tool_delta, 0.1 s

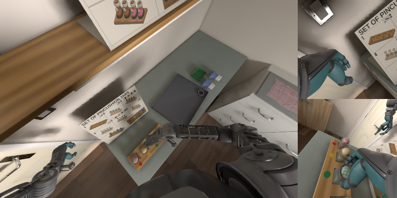R 25 785 -20, 0 100 1, -91 0 -41, 54, tips 14 10 124, 24 79 125, 6 79 126, -10 40 66. L -449 663 -69, -2 100 0, 58 1 -82, 29, tips 15 -25 124, 24 -69 125, 6 -69 126, -10 -40 66. Base. Head -19 69. Camera 872, 0 93 36, 100 0 0

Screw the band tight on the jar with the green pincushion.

R500500500500500514498t500500500i500495500m500501500r500500500 L500500500500500500501t500500500i500500501m500500500r500500500 B500500500 E500500
